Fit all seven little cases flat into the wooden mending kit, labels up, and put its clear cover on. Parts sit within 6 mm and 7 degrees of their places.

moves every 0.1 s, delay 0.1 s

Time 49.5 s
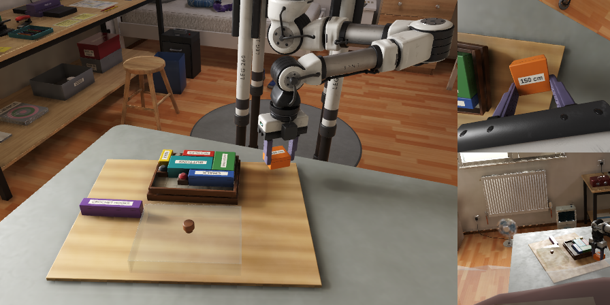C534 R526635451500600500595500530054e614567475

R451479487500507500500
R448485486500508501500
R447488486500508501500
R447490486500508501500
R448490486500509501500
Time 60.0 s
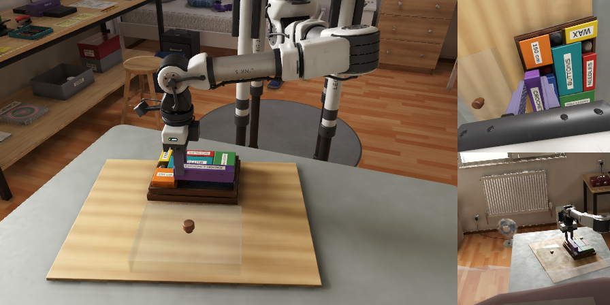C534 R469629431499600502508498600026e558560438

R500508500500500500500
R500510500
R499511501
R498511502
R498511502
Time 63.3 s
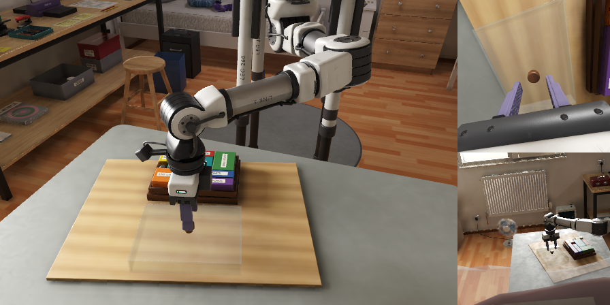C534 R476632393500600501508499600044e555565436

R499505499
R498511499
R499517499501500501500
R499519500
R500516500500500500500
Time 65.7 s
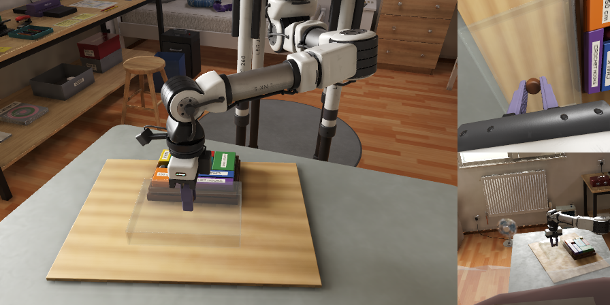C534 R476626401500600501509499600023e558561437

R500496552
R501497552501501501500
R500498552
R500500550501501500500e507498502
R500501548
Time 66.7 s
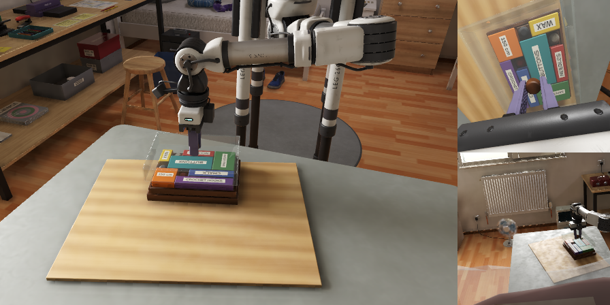C534 R476625444499600502511498599023e566556440

hold
R501500500499501500500
R503504503497501502500
R504508505495500503500
R504511505496500503500
R501510502497500502500
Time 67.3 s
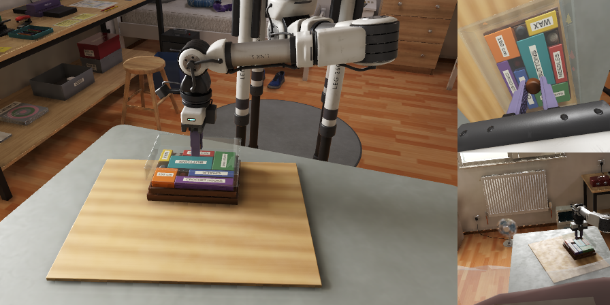C534 R477627445497600498512502599023e568556441

R499507499
R497504498500500500500
R496505497502500498500
R497507498504500497500
R498509498503500497500
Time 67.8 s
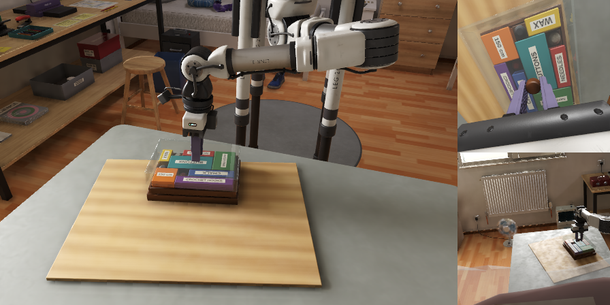C534 R476631445497600497512504599023e567558440

R499509499502500498500
R500508500
R500506501501500500500
hold
R500501501
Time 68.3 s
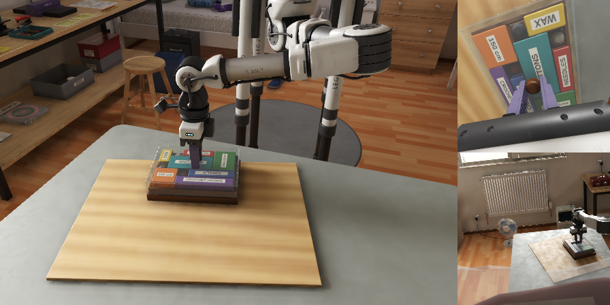C534 R476635445500600501512499599023e565560439

hold
hold
R500501501500500500517
hold
hold
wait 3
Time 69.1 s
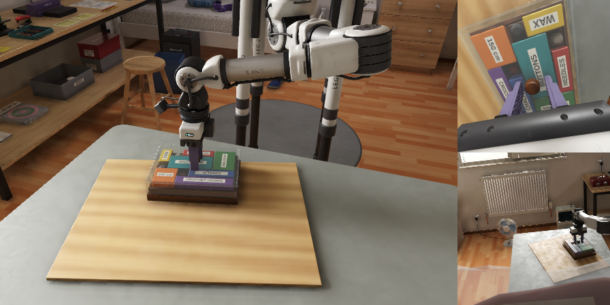C534 R476635445500600501512499599040e565560439

R500496499
R500486499
R500474500
R500463500
R501457500500500500530
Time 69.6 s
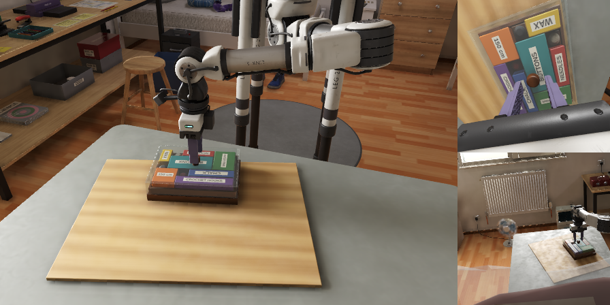C534 R476628445500600501512499599040e565558440

R501456500
R500462500
R500471500
R500483500
R500492500
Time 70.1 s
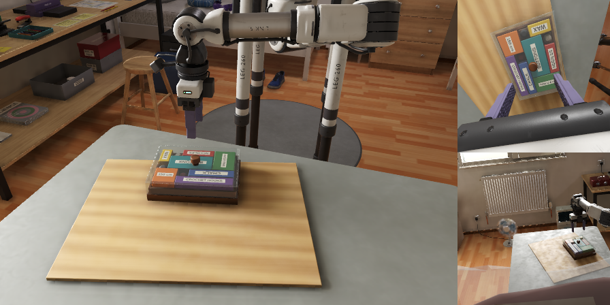C534 R476609445500600501512499599070e567548443

hold
hold
hold
hold
hold
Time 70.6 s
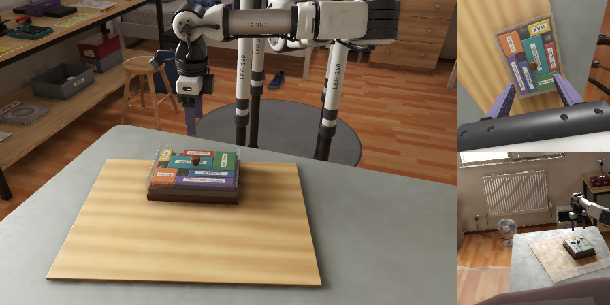C534 R476608445500600501512499599070e567547443

hold
hold
hold
hold
hold
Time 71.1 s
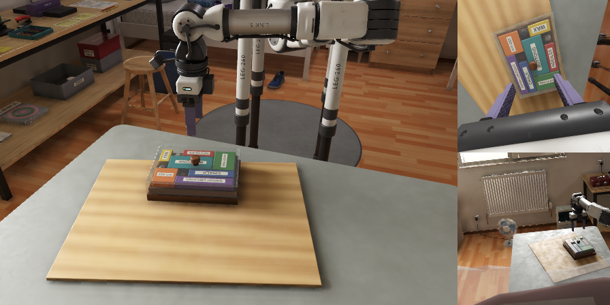C534 R476608445500600501512499599070e567547443

done
